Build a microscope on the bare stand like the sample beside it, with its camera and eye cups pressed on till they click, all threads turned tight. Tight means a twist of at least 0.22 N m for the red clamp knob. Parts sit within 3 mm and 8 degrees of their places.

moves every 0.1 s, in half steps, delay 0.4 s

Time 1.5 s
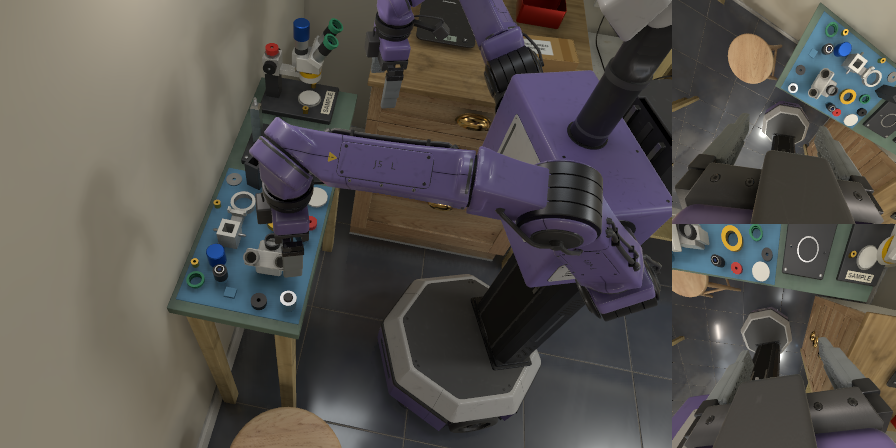C555 R533675454500600500485500599094e573641525 L491676359500600500485500599094e574619342

hold
R500496500 L500494500
R500484500e500484500 L500482500e500484500
R500466500e500466500 L500466500e500466500
R500446500e500448500 L500448500e500450500
R502432500e502438498 L502434500e500444500
R502434500e502438498 L502434500e500444500
R500438500e500442498 L500438500e500444500
R500444500e500444500 L500444500e500444500
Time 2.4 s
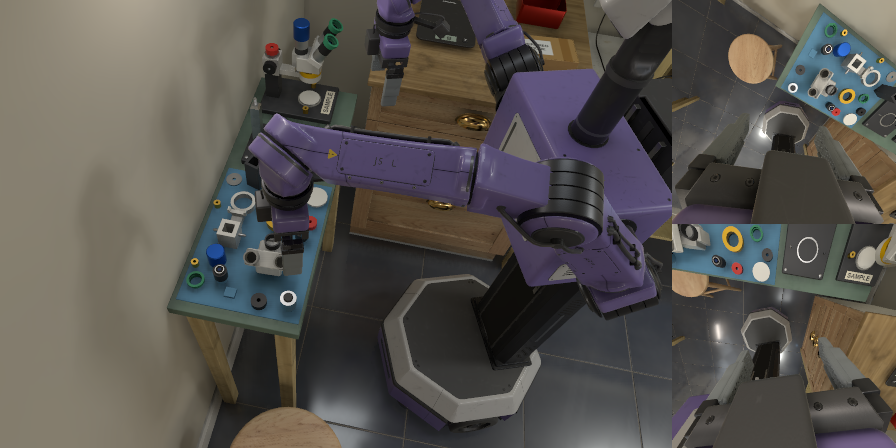C555 R533673454500600500485500599094e573639525 L491673359500600500485500599094e574617342

R500446500e498444500 L500446500e500444500
R500446500e500444500 L500446500e500444500
R500452500e498448502 L500452500e500444500
R500466498e498460502 L500466500e500454500
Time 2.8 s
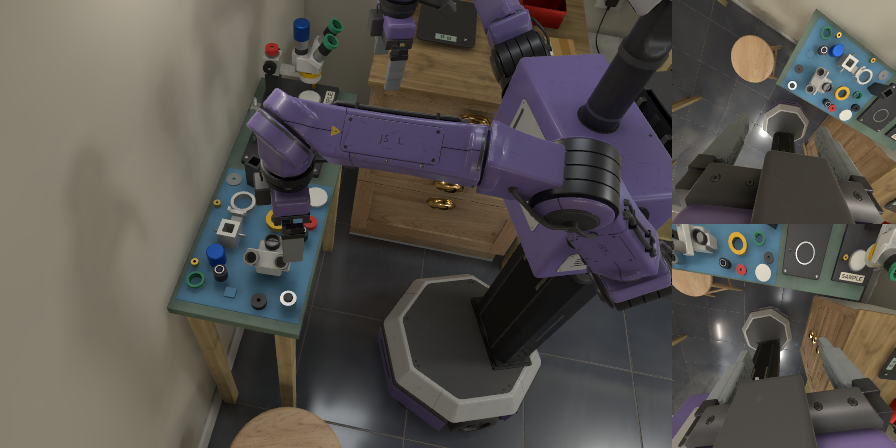C555 R533663454500600500485500599094e573630525 L492663359500600500485500599094e574608342

hold
R500494500
hold
hold
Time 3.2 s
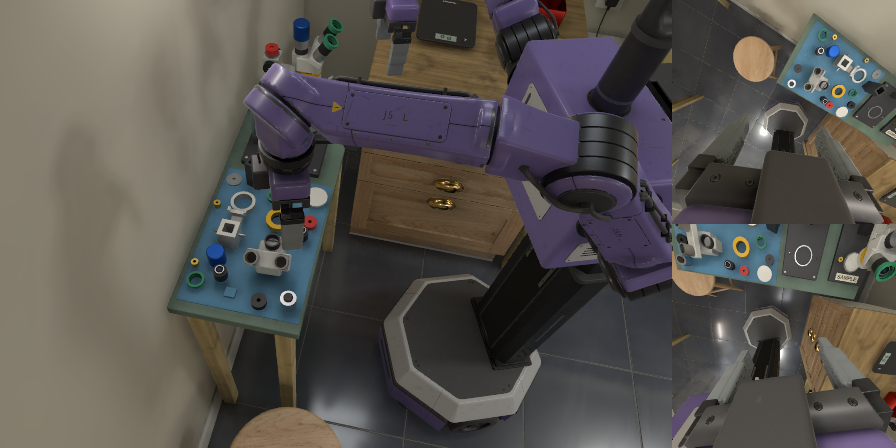C555 R533654454500600500485500599094e573621525 L491654359500600500485500599094e574599342

hold
hold
B501500505
B502500517
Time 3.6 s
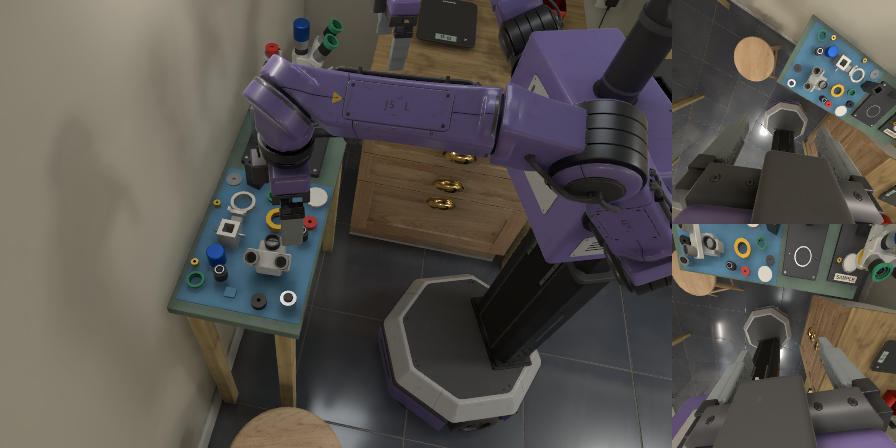C555 R533652454500600500485500599094e573618525 L491652359500600500485500599094e574595342

B504500533
R499500496 L499502494 B505500549
R498500491 L500502490 B507500560
B508501568
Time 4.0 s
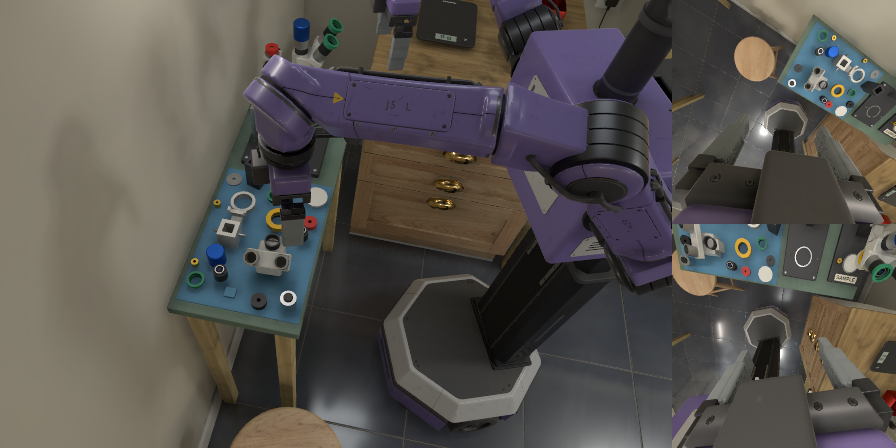C555 R533652453500600500484500599094e572618525 L492652358500600500484500599094e574595342

B508501570
B508501568
B507500561
B506500552
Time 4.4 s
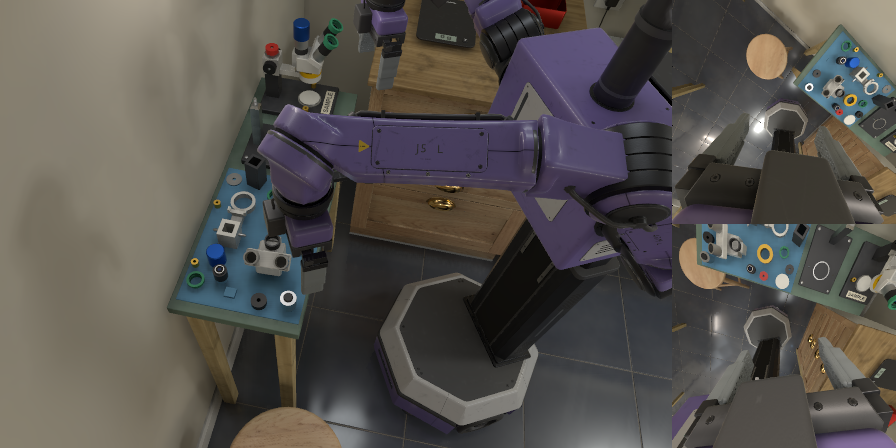C555 R525652438500600500469500595094e555618516 L499652337500600500469500595094e581595335

B505500539
L501498504 B503500523
R501500504
L498498508
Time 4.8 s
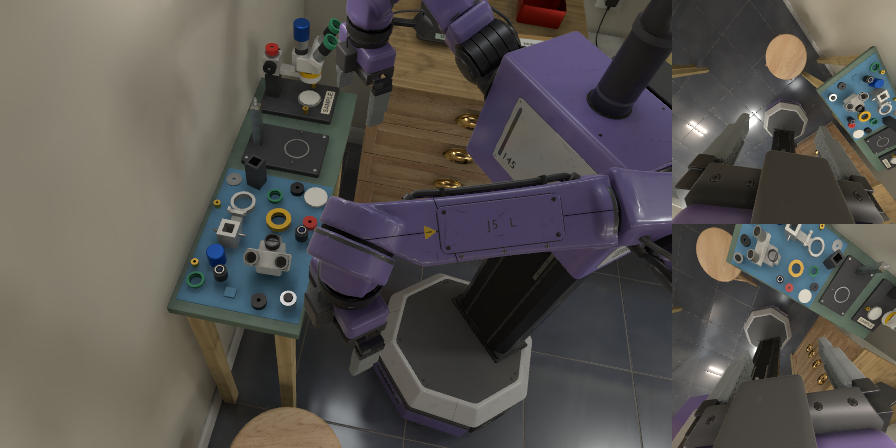C555 R518652415500600500451500587094e532618498 L512653312500600500451500587094e594595325

hold
hold
hold
hold
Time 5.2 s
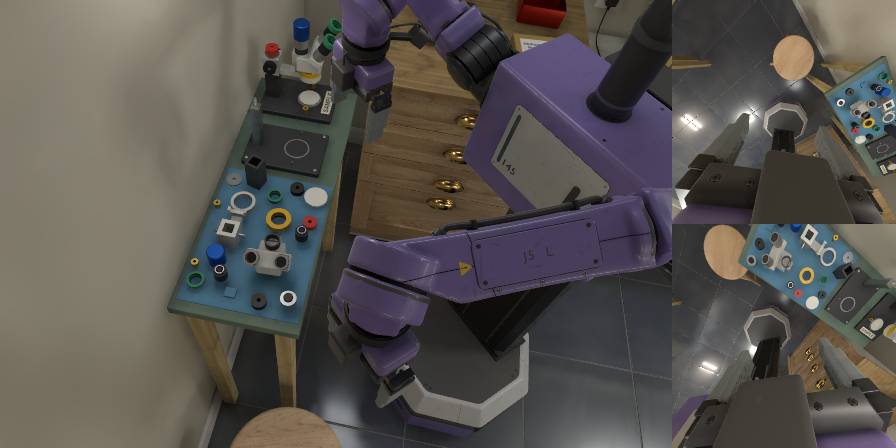C555 R517652408500600500446500584094e524618490 L517653305500600500446500584094e599595323

L500500498
hold
hold
hold
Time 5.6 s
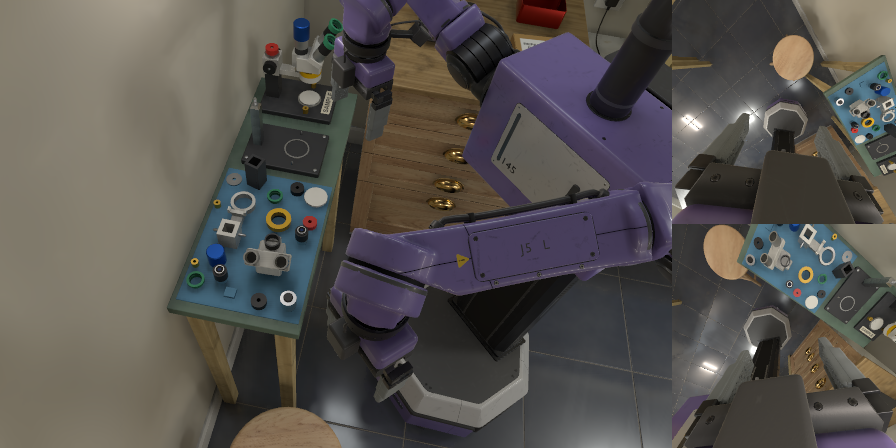C555 R517652409500600500446500584094e524618490 L517652306500600500446500584094e599595323

R500500500
hold
hold
R497522507500506500476
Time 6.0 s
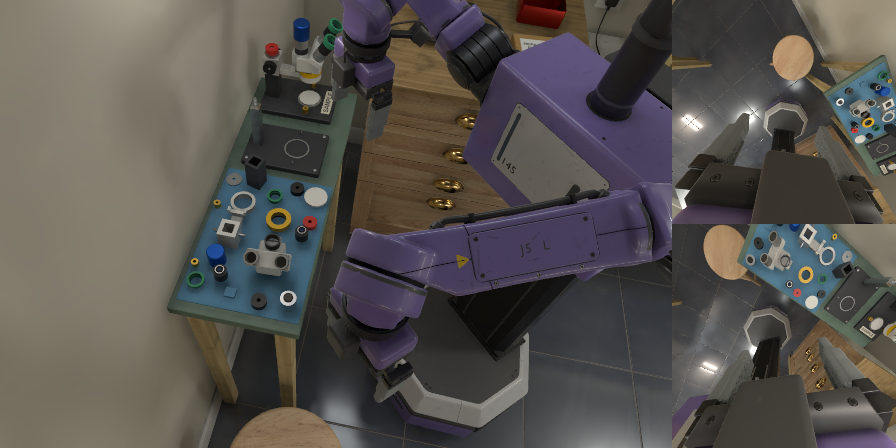C555 R517652409500600500446500584094e524618490 L517652306500600500446500584094e599595323

R493546517500512500500
R485582528500522500500
R481610537500528500500
R477628544500534500500
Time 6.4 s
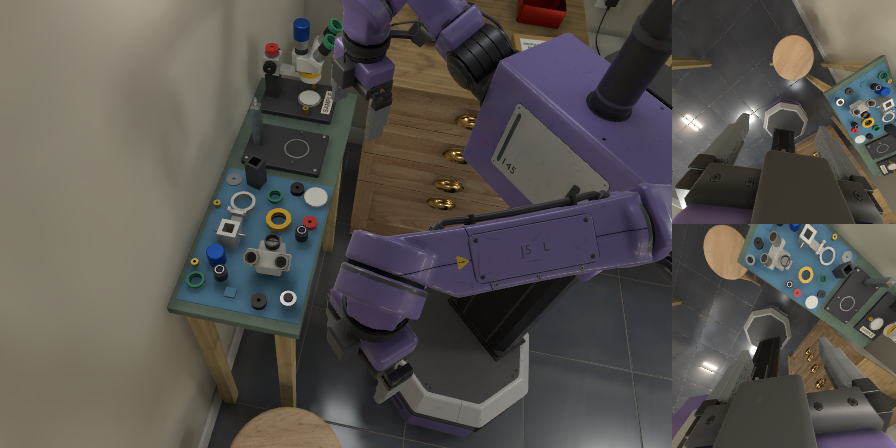C555 R517652409500600500446500584093e524618490 L517652305500600500446500584094e599595323

R477636546500536500500
R476638548500536500500
R477638546500536500500
R477638546500536500500
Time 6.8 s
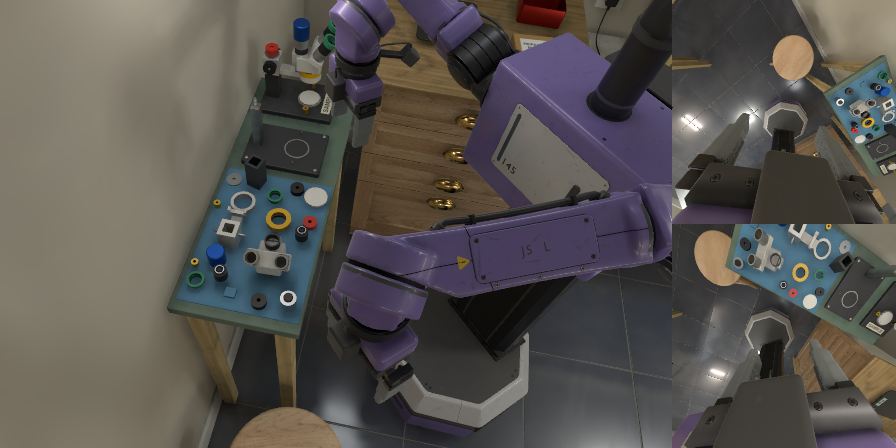C555 R514665414500600500457500590070e524625495 L517652305500600500446500584094e599595323

R479638547500536500500
R477638546500536502500
R476638548502536502500
R476638548502536502500
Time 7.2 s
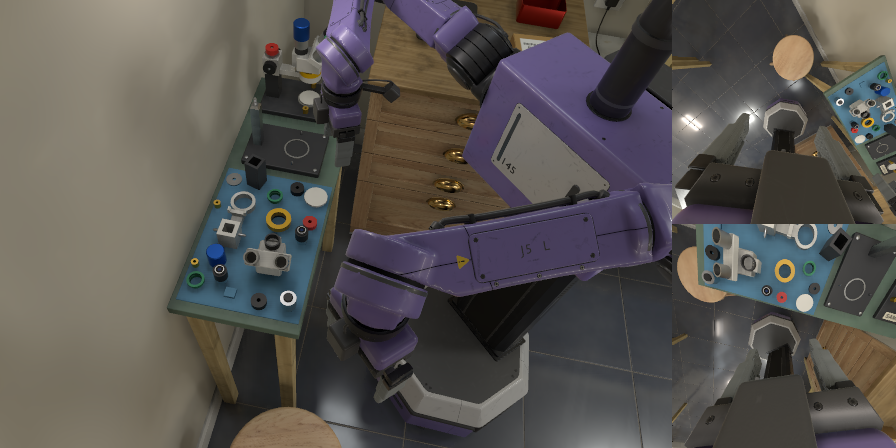C555 R510688421500600500476500597070e526640502 L517652305500600500446500584094e599595323

R476636548502536500500
R477634544500536500500
R480626541500532502500
R484604530500522502500
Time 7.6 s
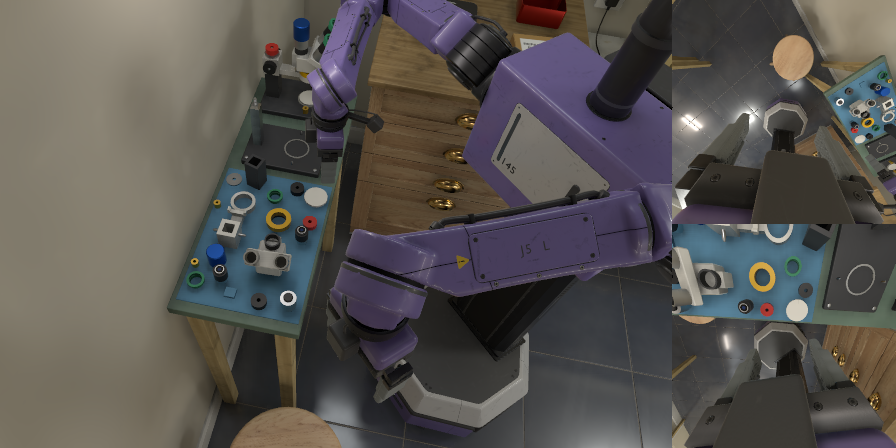C555 R506710429500600500496500600070e532653508 L517652306500600500446500584094e599595323

R491578517
R495546507
hold
hold
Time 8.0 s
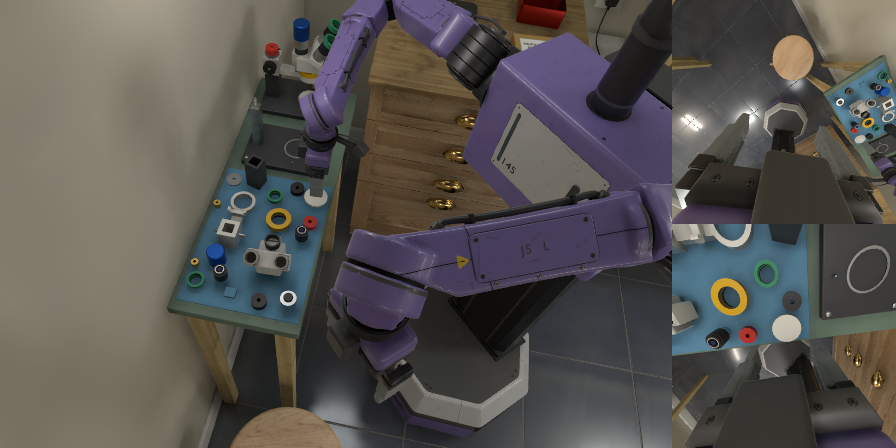C555 R503731436501600500515500599070e536658510 L517652305500600500446500584094e599595323

hold
hold
hold
hold
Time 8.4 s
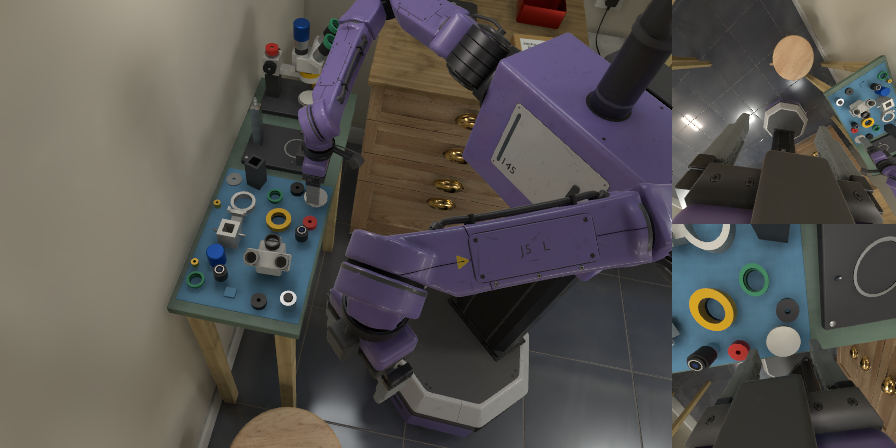C555 R502739437500600500518500598070e535657509 L517652305500600500446500584094e599595323

R500510498
R502520498
R502532498
R502536498
R500534498
R500526500
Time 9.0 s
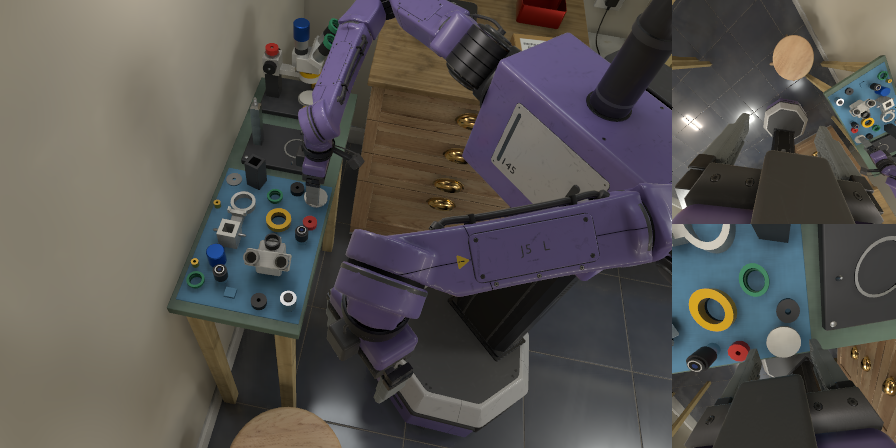C555 R502740437500600500518500598070e535657509 L517652305500600500446500584094e599595323

R500516500
hold
hold
hold
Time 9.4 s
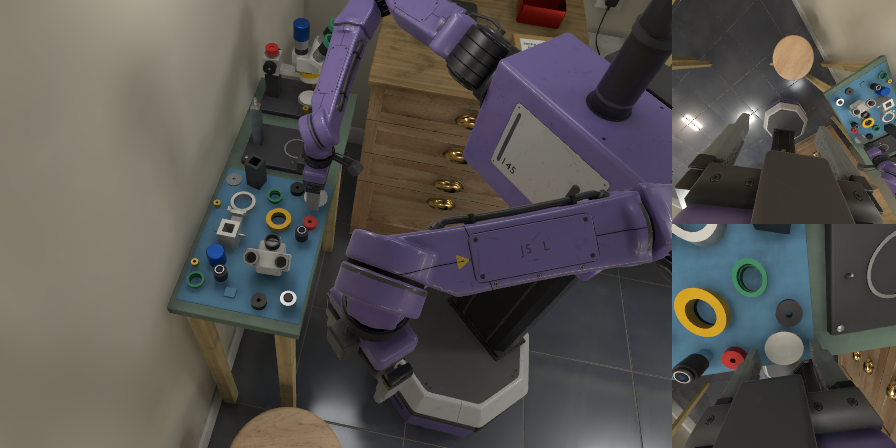C555 R502746437500600500518500598070e531654507 L517652305500600500446500584094e599595323

hold
R500500500500500500460
R500500500500500500460
R500500500500500500460
R500500500500500500490
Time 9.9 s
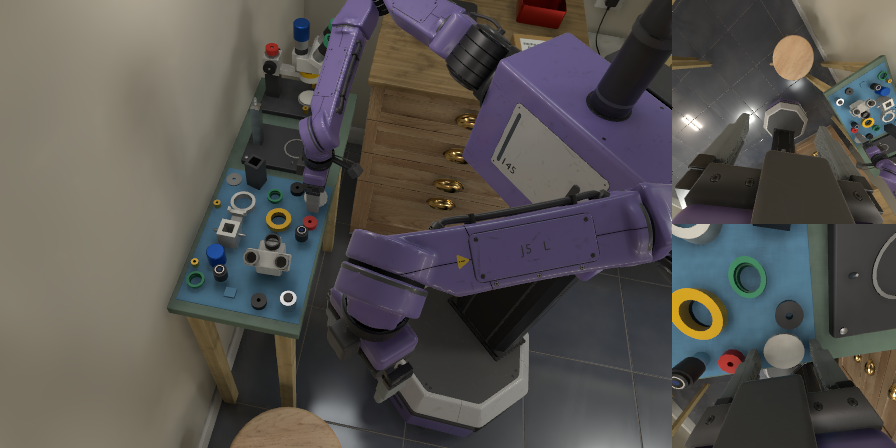C555 R502747437500600500518500598070e530653506 L517652305500600500446500584094e599595323

R500500500500500500490
R500500500500500500490
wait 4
R500478500
R498456508
R487448538e575560543
R473456578e602572550
R462472613e614574544
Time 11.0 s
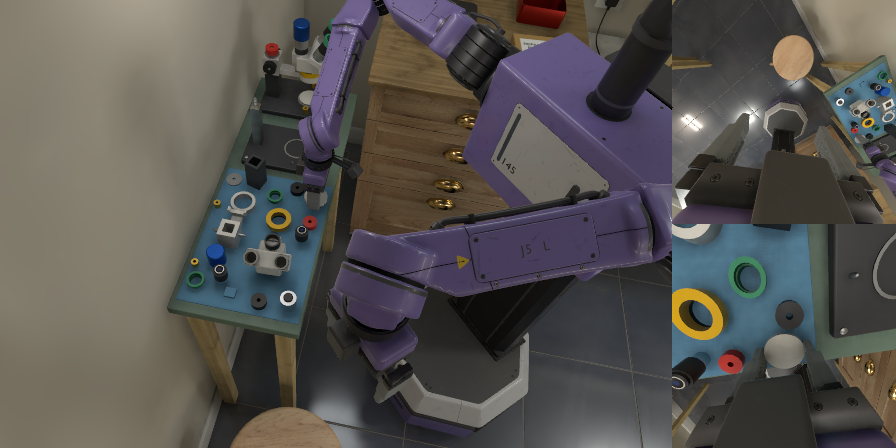C555 R502747437500600500518500598054e530653506 L517652305500600500446500584094e599595323

R456484632e611564536
R456490636e592548522
R459494629e573534514
R464496611e553524508
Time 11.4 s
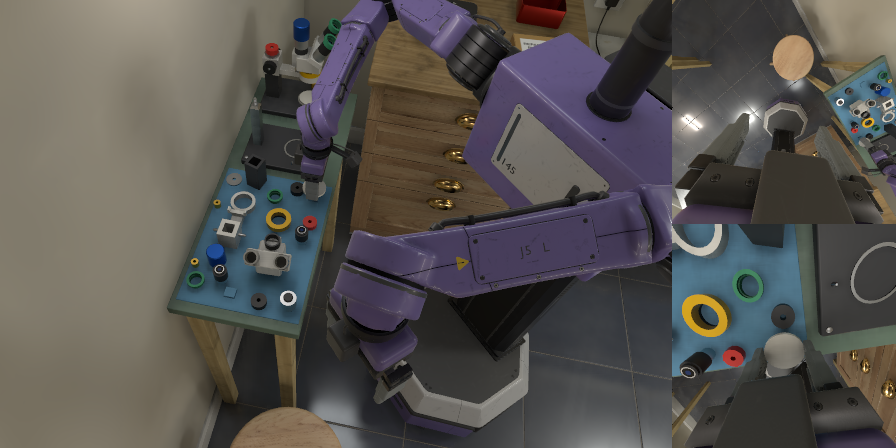C555 R500740441500600499518501598054e539660512 L517652305500600500446500584094e599595323

R470500592e536514505
R480510561e520510502
R489518535e508506500
R495518515e502506498
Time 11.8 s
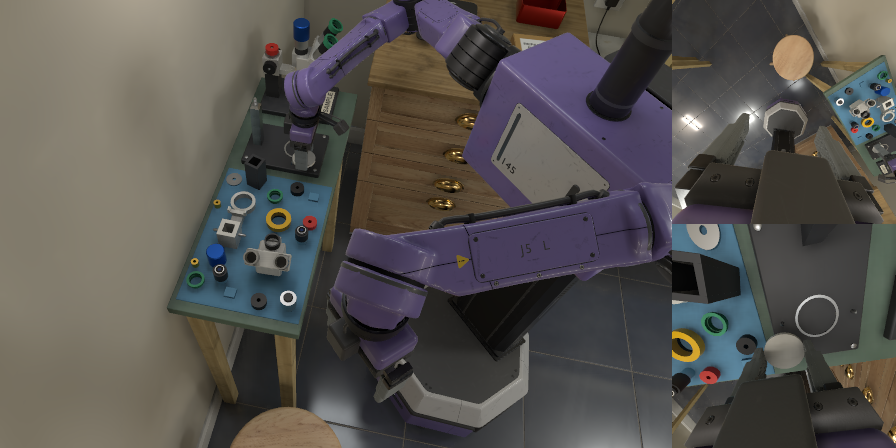C555 R493738461500600499518501598054e556669516 L517652306500600500446500584094e599595323

hold
hold
hold
hold
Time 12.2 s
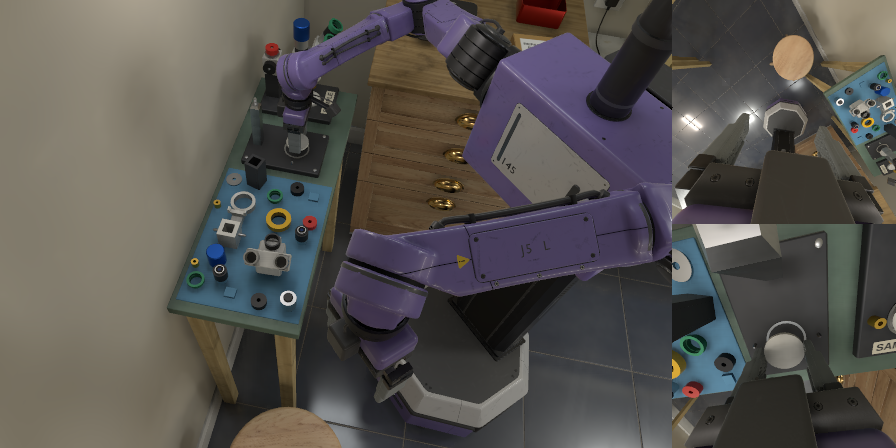C555 R489739473500600500518500598054e560672517 L517652306500600500446500584094e599595323

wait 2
R500506498
R500512498
R500520498
R500524500
